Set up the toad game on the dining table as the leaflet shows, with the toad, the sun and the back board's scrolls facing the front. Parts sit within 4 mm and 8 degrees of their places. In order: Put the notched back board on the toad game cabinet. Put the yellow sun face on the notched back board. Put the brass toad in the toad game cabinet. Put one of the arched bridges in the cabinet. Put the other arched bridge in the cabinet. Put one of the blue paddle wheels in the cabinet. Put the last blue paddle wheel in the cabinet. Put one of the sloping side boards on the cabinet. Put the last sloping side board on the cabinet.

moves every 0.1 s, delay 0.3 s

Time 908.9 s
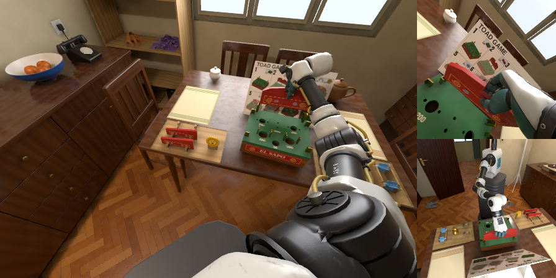C550 R598616416504600500515499599007t516535624i522558625m504555625r488553621l473555609e588585312 E470548

hold
R499498498
R499501498500501500500
R499503499500502500500
R500503499500502500500
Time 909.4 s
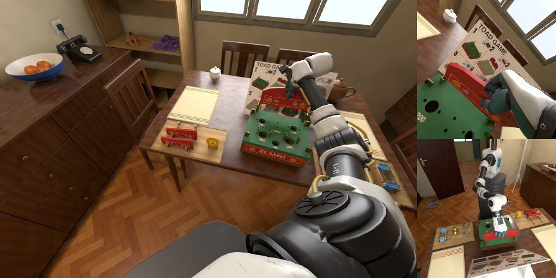C550 R598616416504600500515499599007t516535624i521558626m504555625r488553621l473555608e588585312 E470548

R500502499
R499503498
R498503498
R497502498
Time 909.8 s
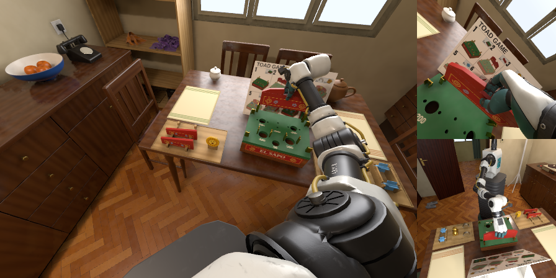C550 R598618416504600500517499599007t516535624i521558626m504555625r488553621l473555608e586586313 E470548

R497502499
R498502499
R499503498
R500503498500500501500
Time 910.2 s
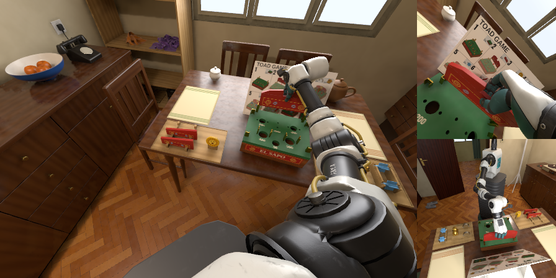C550 R597620416504600500517500598007t516535624i521558626m504555625r488553621l473555608e586587312 E470548

R501503497501500503500
R503502497501500503500
R503502497502500503500
R502503497
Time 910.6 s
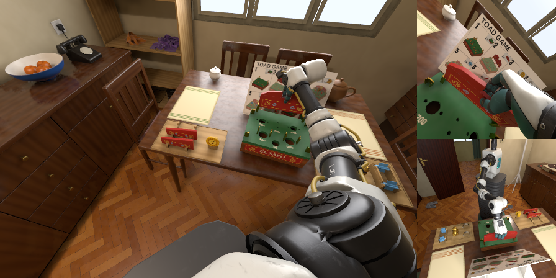C550 R597622416504600500517500598007t516535624i521558626m504555625r488553621l473555608e585588312 E470548

R500503497
R499503498500500501500
R499503498
R500504498
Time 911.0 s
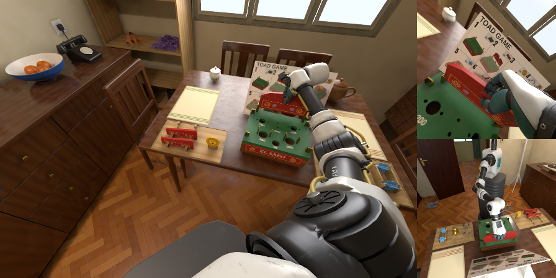C550 R598624416500600502517498598007t516535624i521558626m504556625r488553621l473555608e588587311 E470548

R500504498
R499504498
R499503498
R499504498
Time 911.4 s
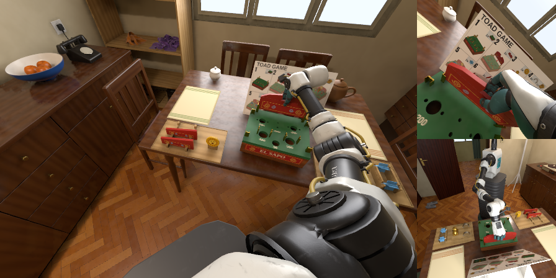C550 R598627416499600501517499598007t516535624i521558626m504556625r488553621l473555608e587588310 E470548

R500503498
R500503498
R500503498
R499503498
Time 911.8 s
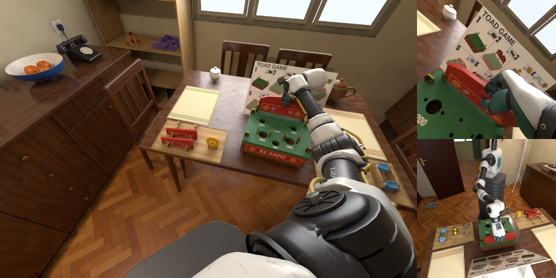C550 R598629416499600501517499598007t516535624i521558626m504556625r488553621l473555608e587589310 E470548

R499503498
hold
hold
hold
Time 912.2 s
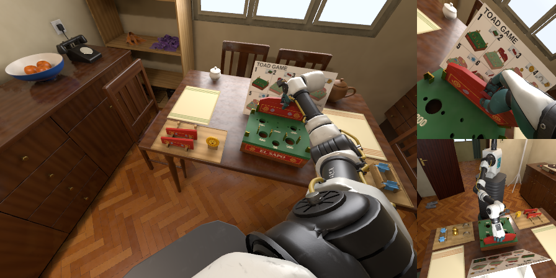C550 R598632416499600501517499598007t516535624i521558626m504556625r488553621l473555608e586590310 E470548

hold
Rt499510497i500495499m500497499r500499500
Rt500499500i500499500m500499500r500499500
Rt500498500i500502500m500502500r500502500l500502500
R499497498t500496500i500504500m500504500r500504500l500505500
Rt500492500i500510500m500509500r500512500l500509501
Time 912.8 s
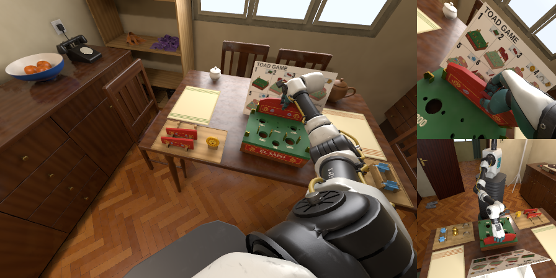C550 R598632416499600502517499598008t516535624i522558626m504556625r487553621l473555608e586590311 E470548

Rt499493500m500510500r500512500l499509501
Rt499496500i500504499m500507500r500509500l499509501
Rl500506500
Rl500504500
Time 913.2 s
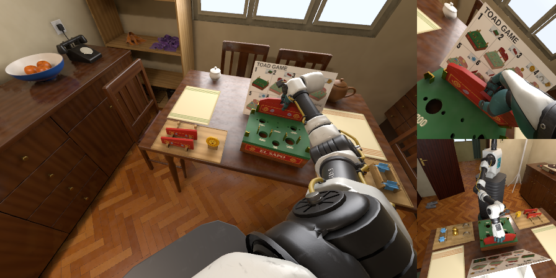C550 R598632416499600502517499598021t516528625i521565626m504562625r487561621l473562609e586590310 E470548

R500493498
R500483498t500501500
R500472498
R499464498
